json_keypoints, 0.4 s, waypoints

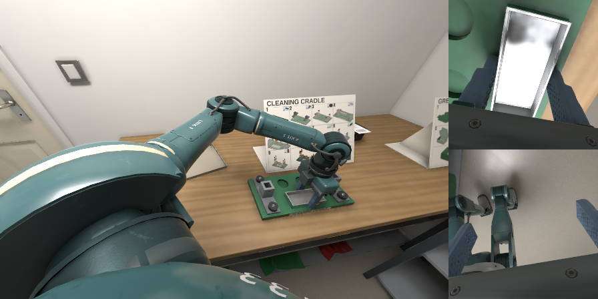R 329 -319 321, 0 0 -100, 0 -100 0, 110. L 497 121 33, -1 1 -100, -51 -86 0, 53. Base. Head 49 37. Camera 86 66 466, 52 61 -60, 76 -65 0
{"right": {"points": [329.0, -318.7, 441.2, 329.0, -253.7, 321.2, 329.1, -383.7, 321.2]}, "left": {"points": [498.7, 120.1, 152.9, 478.3, 89.3, 32.9, 515.8, 152.4, 32.8]}, "base": [0.0, 0.0, 0.000], "head": [0.862, 0.648]}

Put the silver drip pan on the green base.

{"right": {"points": [328.9, -318.6, 441.6, 328.9, -253.6, 321.6, 329.0, -383.6, 321.6]}, "left": {"points": [497.2, 120.3, 152.0, 474.6, 84.2, 31.9, 518.1, 157.6, 32.0]}, "base": [0.1, 0.0, 0.000]}
